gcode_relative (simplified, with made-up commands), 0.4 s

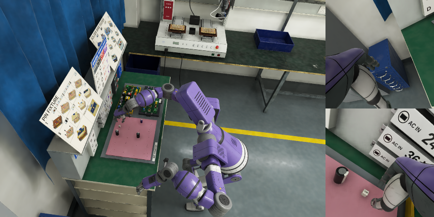R 707 -184 65, 0 0 -100, 100 -4 0, 17, tips 15 24 124, 15 70 126, 6 43 74, -10 40 66. L 420 380 197, 0 0 -100, -97 -26 0, 96, tips 15 12 123, 21 -106 124, 4 -106 125, -13 -107 122. Base. Camera 373 950 1480, 1 -68 -73, -100 -7 6

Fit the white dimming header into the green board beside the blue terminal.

T1 G91 G1 X-0.3 Y13.3 Z-17.0 A0.0 B0.0 C0.0 S8.8
T1 M100 (thumb) 0.1 4.9 0.0
T1 M100 (index) 0.5 -7.3 0.2
